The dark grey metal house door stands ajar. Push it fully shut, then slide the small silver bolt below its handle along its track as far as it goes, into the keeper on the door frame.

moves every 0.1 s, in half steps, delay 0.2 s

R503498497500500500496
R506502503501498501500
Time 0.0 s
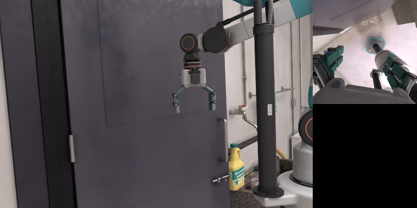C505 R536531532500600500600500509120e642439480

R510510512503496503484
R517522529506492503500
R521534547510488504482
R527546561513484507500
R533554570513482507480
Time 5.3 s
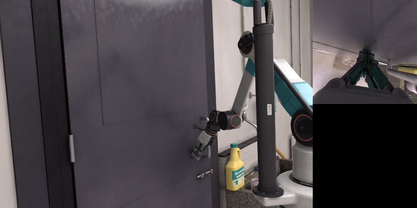C505 R549604650457582537564500577000e604469555

R479496516
R483496515
R486496512
R490496507
R493496507
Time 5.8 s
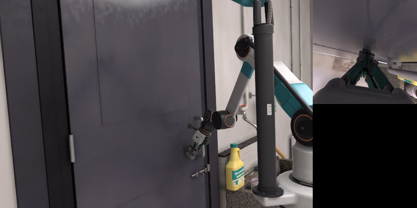C505 R543604655457582537564500577000e601472557

R495496506
R494498503
R497498500
hold
hold
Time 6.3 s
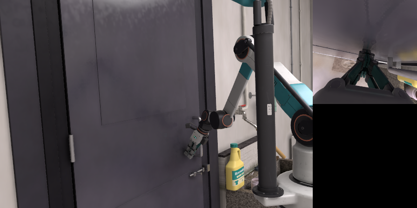C505 R541604657457582537564500577000e600473558

R508506494501500501497
R521518487501500501509
R540532477
R559544473500500500517
R569556488
R573566510497500500510
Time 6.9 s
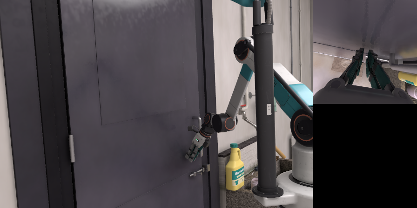C505 R545608654456582537564500577015e601474559

R572570532
R566568540499500499505
R545558540
R520548538501500499497
R495534531
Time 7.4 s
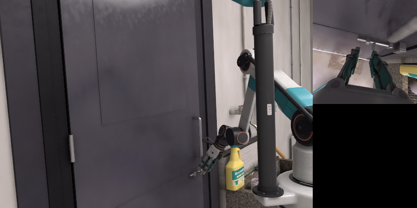C505 R563627659456582537564501577040e608487571

R481522526500500500493
R478512521
R483506515
R492500506
hold
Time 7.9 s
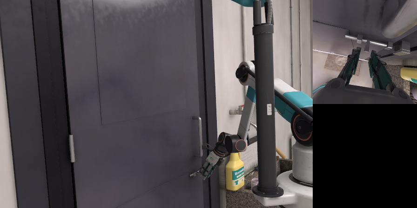C505 R561637668456582537564500577033e606499578

R501496499
R501496499500500500468
hold
hold
hold
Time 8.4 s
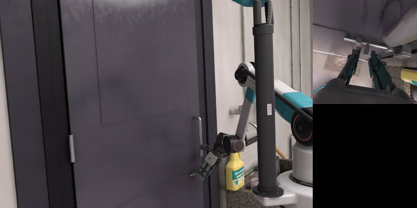C505 R560637669456582537564500577033e606499578

hold
hold
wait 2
R509498505
R515498514
R523498525
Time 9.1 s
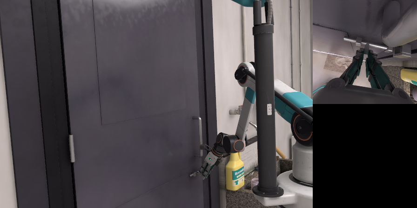C505 R561637669456582537564500577013e606499577

R528498529
R526498527
R522498523
R518498516
R512498511
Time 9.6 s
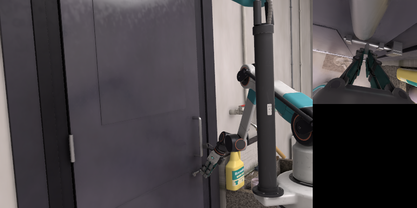C505 R566637675456582537564500577013e609501579

R509498505
hold
hold
R504496501501502499520
R503496500
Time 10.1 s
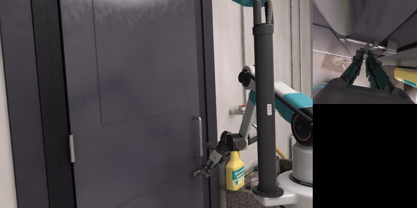C505 R568637677456582536564500577013e611502580

hold
R504496498500500500526
R511492488
R523486478501500501540
R541474465501500501540
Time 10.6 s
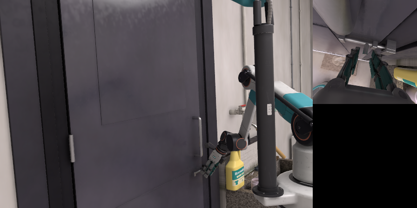C505 R568637678456582537564500577041e611502580

R554464454500500500540
R555456453500500500540
R548454460500500500539
R536464471
R523476481
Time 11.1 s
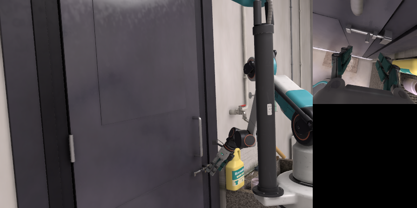C505 R579630668456582537564500577086e617492576

R511488491
R504494496
hold
hold
hold
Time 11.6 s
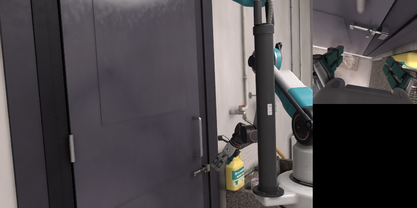C505 R584624664456582537564500577120e620486573

hold
hold
hold
hold
hold
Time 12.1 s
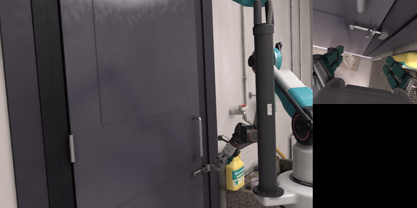C505 R584624664456582537564500577120e620486573

hold
hold
hold
hold
hold
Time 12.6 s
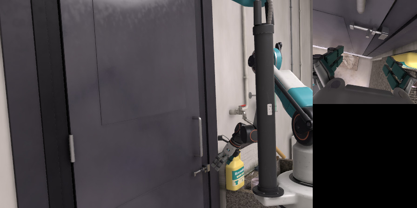C505 R584624664456582537564500577120e620486573

done
